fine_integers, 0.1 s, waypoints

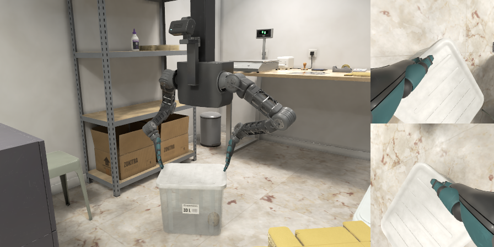R 187 -124 466, -34 89 -30, 48 -10 -87, 30, tips 55 104 75, 26 144 96, 4 153 102, -18 145 98. L 40 128 464, 59 -75 -28, -13 -44 89, 29, tips 55 -104 74, 27 -143 96, 4 -153 102, -18 -145 97. Base. Camera 1520 1027 1101, -77 -59 -24, -61 79 -2
18730,-12386,46608,-17274,-7240,-375,2963,5535,10382,7464,2648,14393,9620,385,15297,10166,-1770,14466,9759,4036,12765,46446,19039,2685,7213,2904,5519,-10405,7414,2673,-14323,9640,444,-15296,10186,-1751,-14506,9743,0,0,0

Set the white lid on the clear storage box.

18489,-12580,45899,-17441,-7223,-382,3001,5515,10402,7450,2648,14388,9726,389,15313,10149,-1788,14377,9826,3758,12515,45790,18886,2654,7255,2865,5520,-10408,7405,2668,-14325,9636,353,-15257,10222,-1755,-14491,9782,15,-20,-5
